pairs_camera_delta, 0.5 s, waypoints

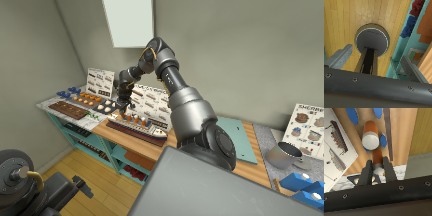R -283 31 777, -31 69 66, -40 53 -75, 24. L -228 265 251, 0 81 58, 45 -52 73, 110. Base. Head -63 35. Camera 630, 0 -81 -58

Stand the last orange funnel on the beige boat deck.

R: position x=+0 y=+8 z=+6 rotation rx=+0.2 ry=+0.0 rz=+0.0 grip=-10 | L: position x=+0 y=+0 z=+1 | base forward=+0 left=+1 turn_left=+0.0
